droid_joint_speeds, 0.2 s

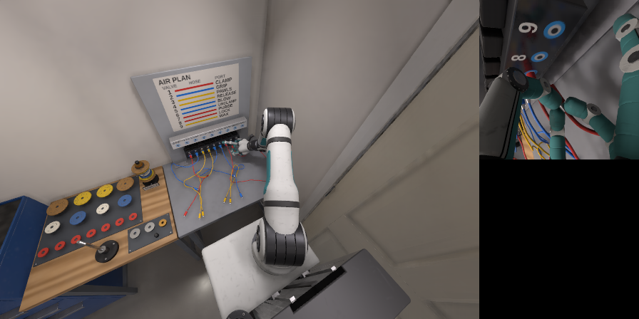R joints 30 60 90 95 48 80, 724 -162 77, 70 45 -55, -71 36 -60, 8, tips 0 -10 129, 89 -29 145, 10 9 132, -10 10 132, -89 -29 145. Torso joints 798. Base. Camera 12 150 880, 57 -29 -77, -45 -89 0

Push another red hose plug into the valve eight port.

[0.04, 0.14, -0.25, -0.12, 0.13, 0.42, 1.00, 0.000, 0.000, 0.000, 0.000, 0.000, 0.000, 0.000, 0.000, 0.000, 0.000, 0.000, 0.000, 0.000, 0.000, 0.000, 0.000, 0.000, 0.000, 0.00]
